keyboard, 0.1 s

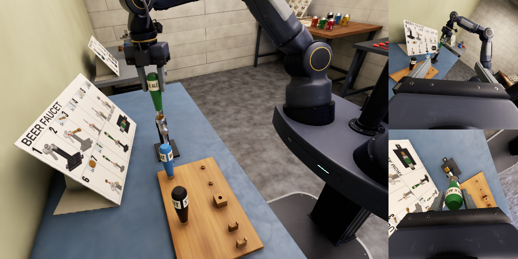R -136 247 559, 0 100 -1, 98 0 -18, 44. L 245 128 178, -60 7 80, 70 -44 56, 110. Base. Camera 1320, -4 59 80, 100 7 0

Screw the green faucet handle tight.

R> f1 q9 z6
